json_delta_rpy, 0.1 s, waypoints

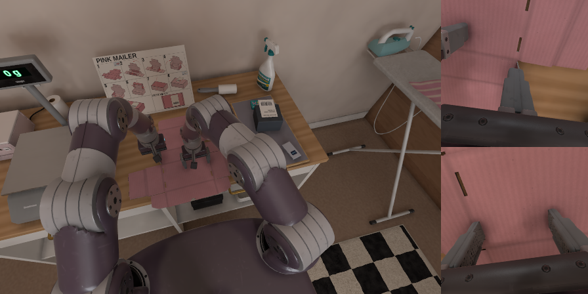R 514 -45 835, 0 -1 -100, 0 100 -1, 94. L 544 104 907, 5 -1 -100, 0 100 -1, 0. Base. Camera 38 -20 1678, 52 -15 -84, -27 -96 0

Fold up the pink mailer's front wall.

{"right": {"position": {"x": -0.3, "y": -0.9, "z": -9.5}, "rotation": {"roll": -1.0, "pitch": 0.4, "yaw": 0.0}}, "left": {"position": {"x": -49.0, "y": 4.5, "z": 3.5}, "rotation": {"roll": -0.7, "pitch": -3.2, "yaw": 0.0}}, "base": {"forward": -0.2, "left": -0.2, "turn_left": 0.0}}
